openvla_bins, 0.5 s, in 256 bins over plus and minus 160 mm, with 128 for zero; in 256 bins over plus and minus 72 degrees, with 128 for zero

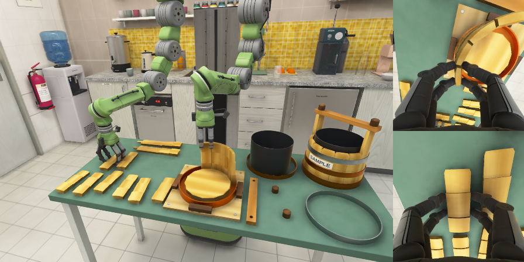R -394 134 1042, 4 90 43, 96 8 -26, 46, tips 18 -31 146, 18 31 146, -18 31 146, -18 -31 146. L 38 52 870, 5 89 45, -2 45 -89, 7, tips 19 12 147, 18 -11 147, -18 -11 147, -18 12 146. Base. Camera 1370, -4 -90 -43

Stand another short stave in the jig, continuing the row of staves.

128 128 128 128 128 128 52 128 133 127 128 122 127 128 122 127 128 134 127 128 128 128 128 128 128 39 128 137 129 128 118 129 128 118 129 128 137 129 128 128 128
